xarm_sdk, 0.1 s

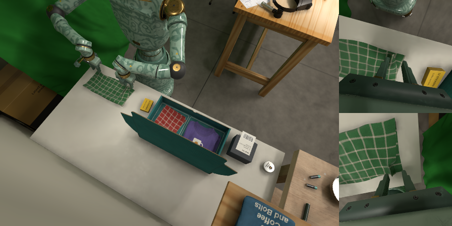R 446 -118 831, -1 -1 -100, 1 -100 1, 34. L 444 126 832, 0 0 -100, -3 100 0, 34. Base. Camera 877 630 1864, -35 -17 -92, -49 87 2
right.set_servo_cartesian([446.3, -118.4, 831.4, 179.7, 0.4, 0.7])
right.set_gripper_position(265)
left.set_servo_cartesian([443.8, 126.2, 831.5, 179.7, 0.0, -178.3])
left.set_gripper_position(265)
base.move(0.0, 0.0, 0.0)

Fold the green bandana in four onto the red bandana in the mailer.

right.set_servo_cartesian([448.6, -118.9, 843.9, 179.5, 0.0, 0.7])
left.set_servo_cartesian([443.3, 126.5, 844.0, 179.7, 0.0, -170.8])
left.set_gripper_position(288)
